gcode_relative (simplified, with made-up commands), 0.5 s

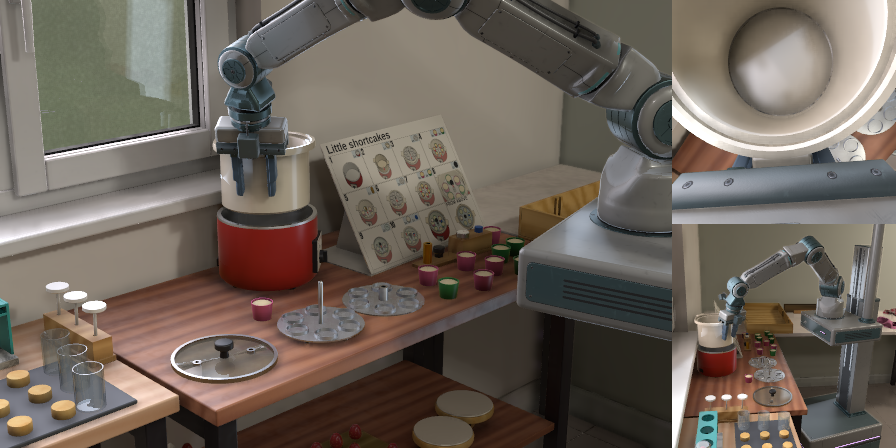R 660 171 873, 11 -22 -97, -89 -46 0, 42. Base. Camera -370 1484 1343, 53 -79 -31, -83 -55 -1

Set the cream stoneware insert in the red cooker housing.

G91 G1 X-5.1 Y-4.0 Z-44.2 A-2.0 B-0.8 C-0.7 S35.5
M100 (base) 0.1 0.0 0.1
